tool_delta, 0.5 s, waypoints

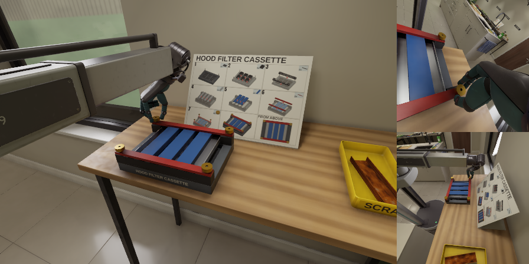R -176 340 709, 1 100 1, -94 1 -33, 23, tips 15 27 122, 24 66 123, 6 66 123, -9 32 78, -18 32 70. Base. Camera 425, -3 50 86, 100 6 0

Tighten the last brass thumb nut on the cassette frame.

R501500500499501559483t501509498i499495499m500496499r500499496l502499496 B500500500
